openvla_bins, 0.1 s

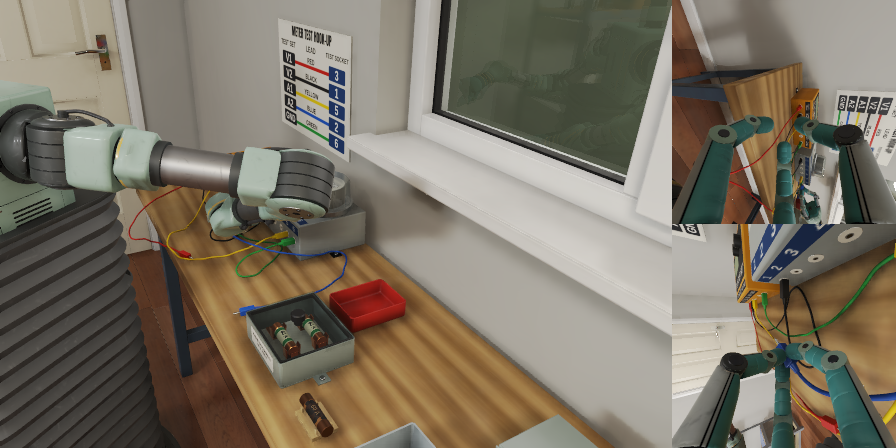R -249 -21 1276, -18 0 98, -32 94 -5, 4, tips 0 -6 143, 12 4 145, -11 4 145. L -656 -208 1557, 82 20 54, 15 -98 13, 28, tips 0 22 146, 19 -11 146, -19 -11 147. Base. Camera 1397, 0 -89 -45

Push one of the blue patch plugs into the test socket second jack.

129 129 130 127 141 134 4 128 128 128 128 128 128 128 128 128 128 128 128 128 128 128 50 128 128 128 128 128 128 128 128 128 128 128 128
